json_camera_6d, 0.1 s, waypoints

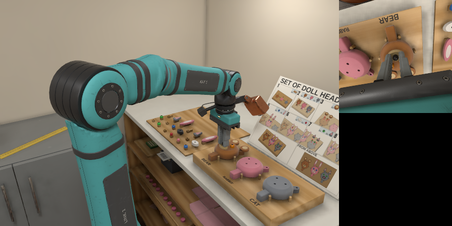R 194 103 1127, 4 91 41, -48 -34 80, 17. Base. Camera 666, -3 -91 -41
{"arm": {"position": [0.194, 0.103, 1.127], "rotation": [-0.875, 0.228, -0.428, -0.483, -0.345, 0.805], "gripper": 0.017}, "base": [0.000, 0.000, 0.000]}

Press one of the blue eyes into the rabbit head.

{"arm": {"position": [0.194, 0.103, 1.127], "rotation": [-0.878, 0.224, -0.423, -0.477, -0.346, 0.808], "gripper": 0.015}, "base": [0.000, 0.000, 0.000]}
